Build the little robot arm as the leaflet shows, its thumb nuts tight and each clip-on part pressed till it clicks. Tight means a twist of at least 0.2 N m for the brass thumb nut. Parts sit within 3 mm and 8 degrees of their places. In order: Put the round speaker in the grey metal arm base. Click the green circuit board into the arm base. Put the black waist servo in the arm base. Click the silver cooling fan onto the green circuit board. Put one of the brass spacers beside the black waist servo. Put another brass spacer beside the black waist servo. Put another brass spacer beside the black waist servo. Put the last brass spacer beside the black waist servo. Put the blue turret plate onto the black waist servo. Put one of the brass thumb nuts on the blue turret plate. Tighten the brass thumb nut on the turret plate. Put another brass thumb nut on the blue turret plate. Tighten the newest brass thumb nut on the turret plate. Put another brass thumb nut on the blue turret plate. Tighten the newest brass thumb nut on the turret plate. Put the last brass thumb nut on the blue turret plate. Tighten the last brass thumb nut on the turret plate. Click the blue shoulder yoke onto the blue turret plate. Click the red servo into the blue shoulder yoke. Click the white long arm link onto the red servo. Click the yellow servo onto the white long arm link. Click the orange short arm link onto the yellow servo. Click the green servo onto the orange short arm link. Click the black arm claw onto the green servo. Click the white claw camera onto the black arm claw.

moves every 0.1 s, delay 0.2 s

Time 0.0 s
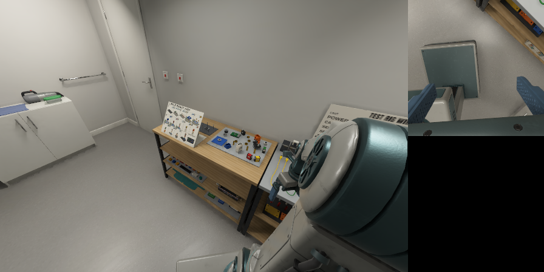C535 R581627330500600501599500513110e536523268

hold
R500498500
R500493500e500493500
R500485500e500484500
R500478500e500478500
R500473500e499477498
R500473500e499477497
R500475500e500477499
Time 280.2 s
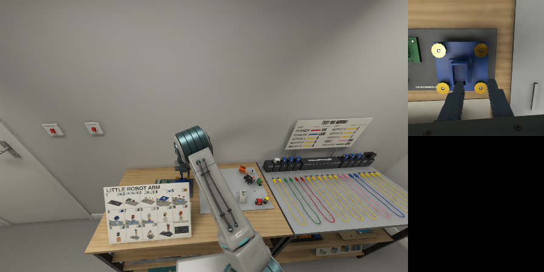C535 R470680397499600500599501514032e492564335

R558502496500482500500
R557502495500482500500
R557502494500482500500
R557502492500482500500
R557502490499482500500
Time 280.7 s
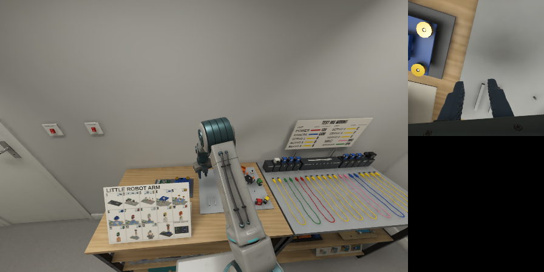C535 R499681397499600500590501544032e511558338

R557501489500482500500
R556502487500482500500
R555502485500482500500
R555502484500483500500
R555502483500483500500
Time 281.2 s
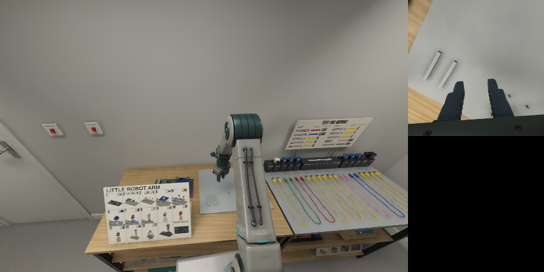C535 R528682392499600500571500570032e531554338

R555502481500482500500
R554502480500482500500
R553502478500482500500
R552502476500483500500
R551501475500483500500
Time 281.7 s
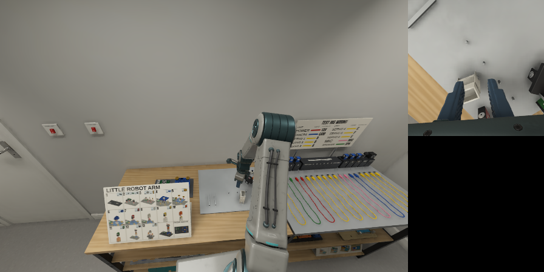C535 R556683384500600500546500589032e551552334

R547504476500484500500
R540510479500486500500
R529517484500490500500
R516522491500494500500
R506521496
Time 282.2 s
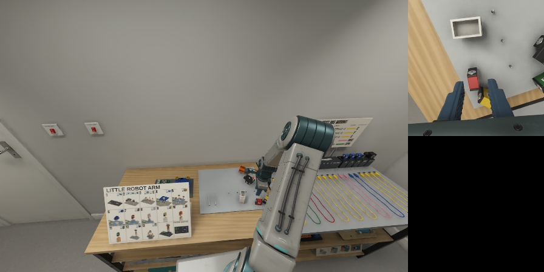C535 R580685372500600500519500598032e569552327

R501516499
R500509500
hold
hold
hold
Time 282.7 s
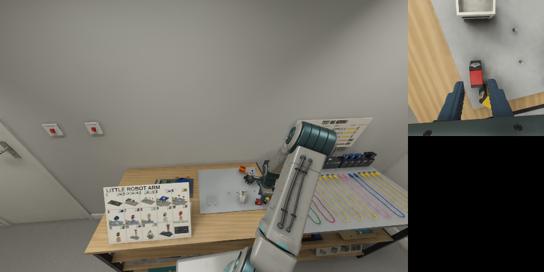C535 R585694370500600500514500599032e574558329

R500509501
R500519501
R500526500
R500526500
R500520500501500499500
